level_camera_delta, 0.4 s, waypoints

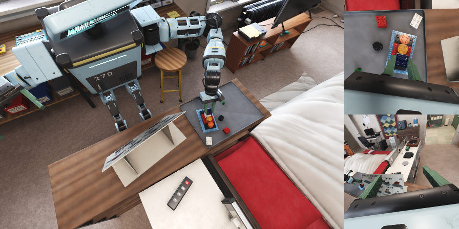R -428 407 207, 75 34 -56, -59 -2 -81, 110. L 222 800 472, 7 93 -36, -98 0 -21, 30. Base. Camera 896, 1 87 48, 100 -1 0

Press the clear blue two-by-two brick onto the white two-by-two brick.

R500499500 L500507500500499500470
